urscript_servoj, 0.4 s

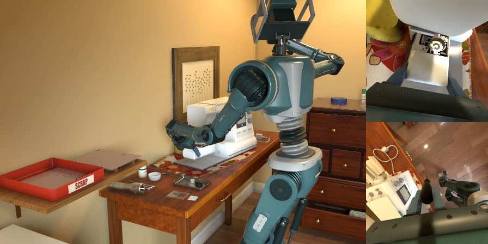R joints 79 111 -45 124 -66 115 -57, 213 -450 1184, 0 0 -100, -97 24 0, 25. L joints 39 -15 -12 47 36 -81 -81, 522 -87 820, -7 -64 -77, -99 11 0, 83. Torso joints 450. Base. Camera -517 1449 1382, 57 -80 -21, -82 -58 -2
servoj([1.3704, 1.9453, -0.7896, 2.1643, -1.1484, 2.0119, -0.9886]) # right
rq_move(196) # right
servoj([0.6858, -0.2607, -0.2164, 0.8247, 0.6297, -1.4089, -1.4112]) # left
rq_move(63) # left
set_torso([0.450])
set_base([0.000, 0.000, 0.0000])

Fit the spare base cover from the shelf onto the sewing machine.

servoj([1.3726, 1.9488, -0.7881, 2.1679, -1.1453, 2.0124, -0.9876]) # right
rq_move(254) # right
servoj([0.6376, -0.2366, -0.2555, 0.9103, 0.6562, -1.4110, -1.3705]) # left
rq_move(93) # left
set_base([0.000, 0.000, -0.0002])
